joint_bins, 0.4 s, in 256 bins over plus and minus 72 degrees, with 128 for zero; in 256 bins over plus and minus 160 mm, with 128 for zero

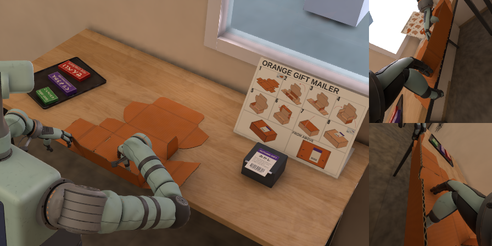R joints 55 35 -57 94 69 -62 25, 504 -18 13, 2 2 -100, 57 82 3, 81, tips 13 -10 102, 18 88 105, 4 91 105. L joints 5 30 -8 129 57 -78 7, 422 203 37, 28 0 -96, -74 64 -21, 50, tips 12 -8 105, 18 -71 106, 3 -70 105. Torso joints 234. Base. Camera -512 -821 1323, 66 38 -65, 54 -84 6

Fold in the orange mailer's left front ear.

128 128 128 128 128 128 128 228 128 128 128 128 128 128 128 127 128 139 115 124 124 112 113 156 158 128 128 128 128 128 128 128 128 128 128 128 128 128
